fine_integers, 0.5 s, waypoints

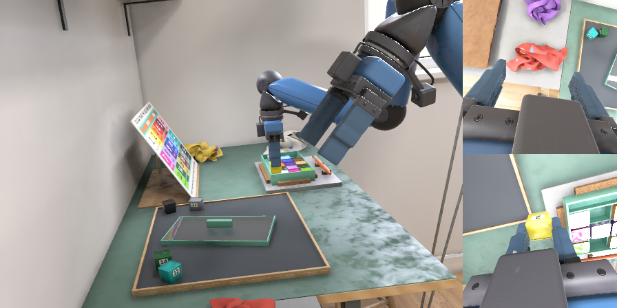R 332 -499 106, 1 1 -100, -27 -96 -1, 35. L 495 131 313, 63 -13 -77, -20 -98 0, 94. Camera 750 650 457, -24 -94 -25, -96 27 -10
33218,-49879,10628,-31052,4206,-98,3496,49483,13135,31317,28749,-2891,10456,9400

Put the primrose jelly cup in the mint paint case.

28351,-59110,10028,-31228,3271,33,2533,49523,13091,31402,28757,-2888,10457,9400
